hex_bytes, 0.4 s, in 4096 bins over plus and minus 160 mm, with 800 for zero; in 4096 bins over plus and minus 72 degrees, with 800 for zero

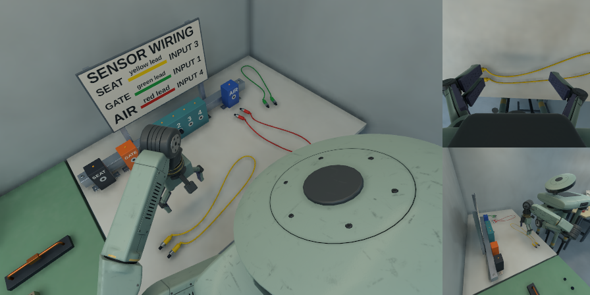R -170 663 347, 0 100 0, 74 0 67, 118. Base. Camera 771, -7 79 61, 100 9 0

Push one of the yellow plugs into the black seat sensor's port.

7685A68927FF8004406DF804803800
